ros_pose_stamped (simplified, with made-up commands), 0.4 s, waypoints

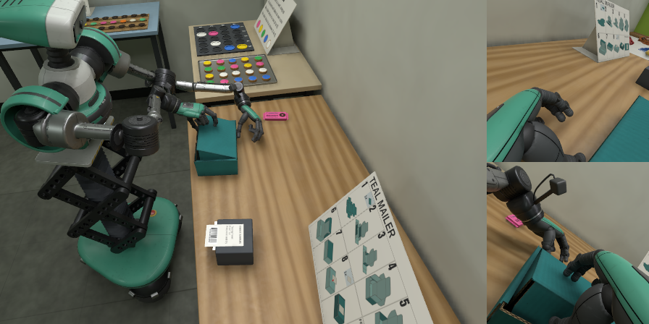R 454 89 914, 33 1 -95, 94 4 33, 61, tips 16 10 124, 24 86 125, 6 86 125, -10 40 66, -21 39 60. L 618 97 846, -29 -73 -62, -91 41 -5, 55, tips 15 -12 124, 24 -82 125, 6 -82 125, -10 -40 66, -21 -39 60. Base. Camera 648 -925 1706, -3 71 -70, 100 2 -3
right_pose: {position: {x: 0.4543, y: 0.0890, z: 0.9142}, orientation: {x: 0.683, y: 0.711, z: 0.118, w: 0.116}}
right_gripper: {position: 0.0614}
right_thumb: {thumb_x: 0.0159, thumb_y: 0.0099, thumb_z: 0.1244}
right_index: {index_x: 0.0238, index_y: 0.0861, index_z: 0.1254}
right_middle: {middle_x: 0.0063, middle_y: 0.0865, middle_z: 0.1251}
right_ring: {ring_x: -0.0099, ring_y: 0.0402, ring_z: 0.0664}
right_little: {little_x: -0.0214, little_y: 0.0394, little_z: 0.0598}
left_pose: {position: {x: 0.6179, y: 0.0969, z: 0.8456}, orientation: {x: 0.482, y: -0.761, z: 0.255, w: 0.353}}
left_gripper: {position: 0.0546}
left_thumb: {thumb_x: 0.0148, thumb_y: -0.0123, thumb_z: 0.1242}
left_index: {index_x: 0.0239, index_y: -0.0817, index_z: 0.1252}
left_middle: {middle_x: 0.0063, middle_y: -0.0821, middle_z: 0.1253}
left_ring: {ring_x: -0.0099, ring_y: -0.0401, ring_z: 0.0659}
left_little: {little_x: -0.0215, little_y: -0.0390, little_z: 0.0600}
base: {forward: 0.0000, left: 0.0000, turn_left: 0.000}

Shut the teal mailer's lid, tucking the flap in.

right_pose: {position: {x: 0.4496, y: 0.0884, z: 0.9103}, orientation: {x: 0.693, y: 0.720, z: 0.019, w: 0.023}}
right_gripper: {position: 0.0590}
right_thumb: {thumb_x: 0.0149, thumb_y: 0.0121, thumb_z: 0.1243}
right_index: {index_x: 0.0237, index_y: 0.0868, index_z: 0.1254}
right_middle: {middle_x: 0.0063, middle_y: 0.0867, middle_z: 0.1250}
right_ring: {ring_x: -0.0098, ring_y: 0.0404, ring_z: 0.0658}
right_little: {little_x: -0.0212, little_y: 0.0394, little_z: 0.0599}
left_pose: {position: {x: 0.6166, y: 0.0965, z: 0.8447}, orientation: {x: 0.482, y: -0.760, z: 0.254, w: 0.353}}
left_gripper: {position: 0.0635}
left_thumb: {thumb_x: 0.0171, thumb_y: -0.0043, thumb_z: 0.1243}
left_index: {index_x: 0.0238, index_y: -0.0818, index_z: 0.1253}
left_middle: {middle_x: 0.0063, middle_y: -0.0823, middle_z: 0.1253}
left_ring: {ring_x: -0.0100, ring_y: -0.0402, ring_z: 0.0659}
left_little: {little_x: -0.0212, little_y: -0.0390, little_z: 0.0601}
base: {forward: 0.0000, left: -0.0001, turn_left: 0.000}
